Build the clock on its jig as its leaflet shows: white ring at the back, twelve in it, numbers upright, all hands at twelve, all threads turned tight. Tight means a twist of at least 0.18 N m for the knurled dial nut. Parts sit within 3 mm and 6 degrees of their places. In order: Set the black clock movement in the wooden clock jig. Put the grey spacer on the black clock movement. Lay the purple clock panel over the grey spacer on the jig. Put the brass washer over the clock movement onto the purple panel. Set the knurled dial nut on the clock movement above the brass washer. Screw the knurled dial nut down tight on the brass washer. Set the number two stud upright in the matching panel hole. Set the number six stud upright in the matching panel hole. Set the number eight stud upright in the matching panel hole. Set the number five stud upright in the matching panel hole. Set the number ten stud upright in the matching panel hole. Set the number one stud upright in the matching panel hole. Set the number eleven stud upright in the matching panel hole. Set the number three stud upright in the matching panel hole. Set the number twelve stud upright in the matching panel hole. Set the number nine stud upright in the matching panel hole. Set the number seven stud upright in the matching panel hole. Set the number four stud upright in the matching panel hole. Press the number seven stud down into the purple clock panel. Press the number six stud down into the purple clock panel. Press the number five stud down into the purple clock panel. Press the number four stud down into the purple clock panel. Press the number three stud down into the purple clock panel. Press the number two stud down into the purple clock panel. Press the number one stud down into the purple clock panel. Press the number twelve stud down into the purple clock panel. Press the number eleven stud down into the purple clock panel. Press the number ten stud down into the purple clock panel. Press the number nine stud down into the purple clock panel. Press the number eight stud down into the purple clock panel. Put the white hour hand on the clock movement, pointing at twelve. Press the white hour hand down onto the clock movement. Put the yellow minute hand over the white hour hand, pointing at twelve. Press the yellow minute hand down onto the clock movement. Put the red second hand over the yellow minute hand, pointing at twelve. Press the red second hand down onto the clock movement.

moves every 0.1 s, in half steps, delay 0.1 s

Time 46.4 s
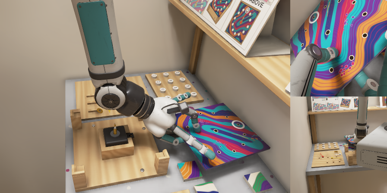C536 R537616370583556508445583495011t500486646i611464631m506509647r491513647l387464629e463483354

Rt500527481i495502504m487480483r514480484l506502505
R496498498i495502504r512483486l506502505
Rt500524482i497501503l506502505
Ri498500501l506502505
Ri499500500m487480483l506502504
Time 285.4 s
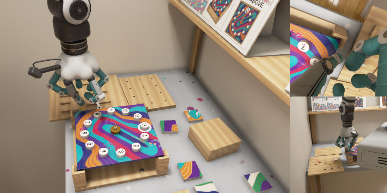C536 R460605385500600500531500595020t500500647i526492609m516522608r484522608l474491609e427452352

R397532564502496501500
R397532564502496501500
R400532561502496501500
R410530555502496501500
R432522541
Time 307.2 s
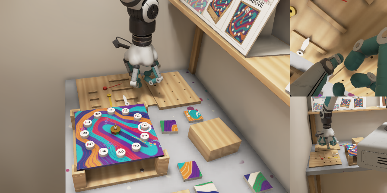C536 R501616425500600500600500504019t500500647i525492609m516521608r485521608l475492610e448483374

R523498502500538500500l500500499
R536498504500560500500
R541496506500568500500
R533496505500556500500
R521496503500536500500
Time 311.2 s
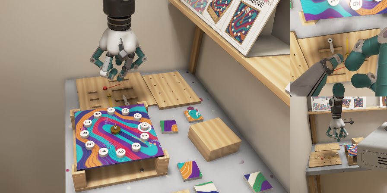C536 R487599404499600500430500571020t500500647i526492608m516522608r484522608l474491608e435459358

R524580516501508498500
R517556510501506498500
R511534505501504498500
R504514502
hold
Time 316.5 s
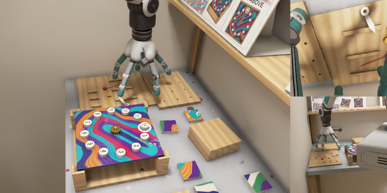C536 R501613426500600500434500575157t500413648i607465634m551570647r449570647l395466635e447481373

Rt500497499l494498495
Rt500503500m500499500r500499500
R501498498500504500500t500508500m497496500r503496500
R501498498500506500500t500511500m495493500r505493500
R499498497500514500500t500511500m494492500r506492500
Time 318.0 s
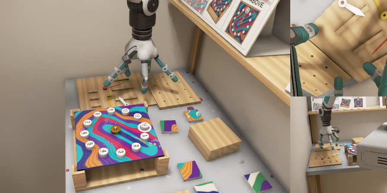C536 R501612426500600500482500598094t500439647i613464629m531543647r469542647l390464631e447480373

R499498497502532501500t500508500m493490495r507490494
R499496497500532500500t500509500m493490491r507491490
R499496497500532500500t500510499m494491488r506492488
R499496497500532500500t500511496m494492491r506492492
R499498497500532500500t500511492m494492495r506492496
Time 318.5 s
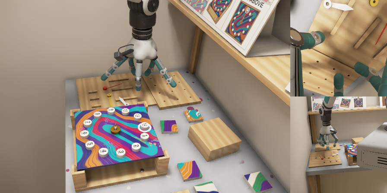C536 R501611426500600500512500599060t500454646i613464629m520527636r480527635l390464631e447480373

R499498497500532500500t500511489m494492498r506491499
R498498499500530500500t500510490m496495499r503495499
R498496499500530500500t500510494m497496500r503496500
R499496497500532500500t500508498m498497500r502498500
R499496497500532500500t500507499
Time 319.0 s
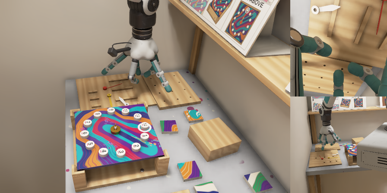C536 R501611426500600500540500592033t500471633i613464629m513519633r487518633l390464631e447480373

R499498497500532500500t500505499
R498498499500532500500t500504500l497499497
R499496497500532500500
R499496497500530500500t500501500
R499496497500530500500
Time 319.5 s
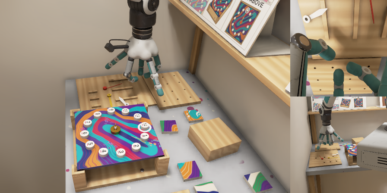C536 R501611425500600500566500575027t500478633i613464629m512517633r488517633l389464631e447480373

R498498499500532500500
R498498499500532500500
R499498497500532500500
R499496497500532500500
R499498497500532500500
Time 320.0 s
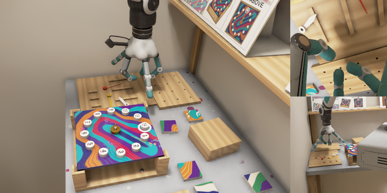C536 R501611425500600500585500553026t500478633i613464629m512517633r488517633l389464631e447480373

R499498497500530500500
R499500497501530498500
R498502499501532498500
R496506498502532501500
R499510497502532501500
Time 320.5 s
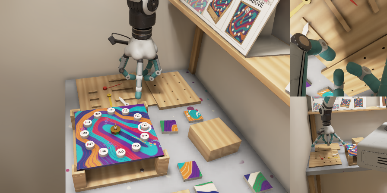C536 R501611425500600500597500525026t500478633i613464629m512517633r488517633l389464631e447480373

R499514497500530500500
R499520497500526500500
R498522499500520500500
R499522497500512500500
R499518497500506500500
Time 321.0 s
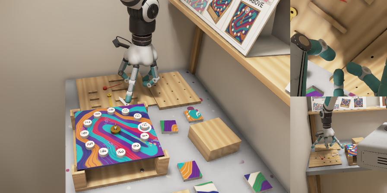C536 R501617425500600500600500502026t500478633i613464629m512517633r488517633l389464631e448483374

R500514500
R500508500
R498506499
hold
hold
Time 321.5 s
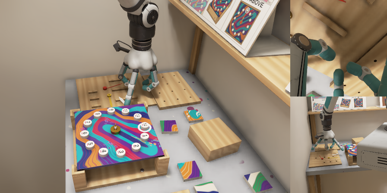C536 R501620425500600500600500500026t500478633i613464629m512517633r488517633l389464631e449485375

R499498497
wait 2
R498492499
R498484499
R499480497
R499482497
R500486500
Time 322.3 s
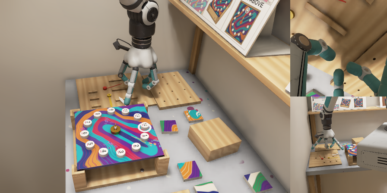C536 R501618425500600500600500500026t500478633i613464629m512517633r488517633l389464631e449484374

hold
hold
hold
Rt500502501i498500502m500500501r500500501l499500500
R499498497t500510504i487505511m500500507r501500507l514506512
Rt500527505i451518526m503505517r498505517l546519525
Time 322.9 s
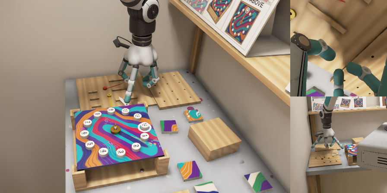C536 R501616425500600500600500500026t500479633i613464629m512517633r488517633l389464630e448483374

Rt500539499i434525526m502504519r501502518l565527525
Rt500537491i429526514m500501513r501503513l568528513
Rt500519493m498498505
Rt500505497r500501502
Rt500499501i492503499m499499500r501499500
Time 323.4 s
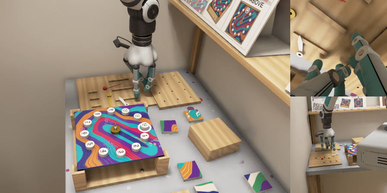C536 R501616425500600500600500500035t500523632i536492657m515522655r487523655l464495657e448483374

Rt500495504i487504492m498497495r504493494l507500494
Rt500491506i492500479m498496480r502494480l508498480
Rt500482511i497497462m501500463r499497463l506496462
Rt500485509i509494463m505506462r495504463l497494463
Rt500488508i511495475m502506476r497506475l492495477
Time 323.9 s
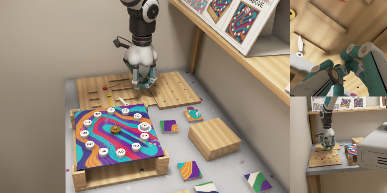C536 R501616425500600500600500500021t500518635i515497634m513514636r488514637l483497635e448483374

Rt500490505r498505487
Rt500494503i504498496m502503497r498504495l495498497
Rm501502497l498499497
R495498497m501502497l499499497
R489498495500502500500
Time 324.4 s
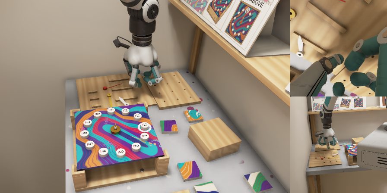C536 R501616425500600500600500500019t500501646i526491609m515521610r485521609l475492611e448483374

R478498490501504498500
R465498486501508498500
R459496483500508500500
R467496486500506500500
R480498491500504500500
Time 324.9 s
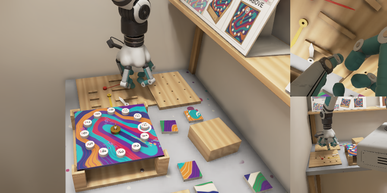C536 R495616423500600500600500496020t500500646i526491609m516522608r484522609l475491609e445479373

R491500496
hold
hold
R495486491500480500500
R492476485500456500500
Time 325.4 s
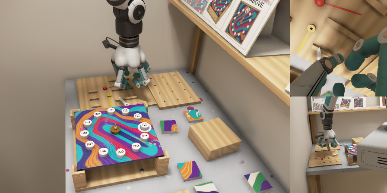C536 R492616422500600500600500494020t500500646i526491609m516522608r484522609l475491609e444477373

R489464477500432500500
R487458472500416500500
R485452471500408500500
R485452471499406502500
R485452471497406501500
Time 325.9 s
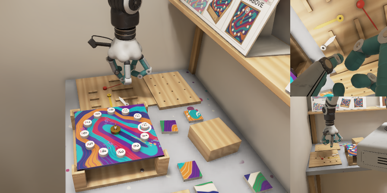C536 R489607416501600501584499555020t500500646i526491609m516522608r484522609l475491609e440469367

R485454471498406499500
R485454471500406500500
R486454469500406500500
R486452469500406500500
R483454470499406502500
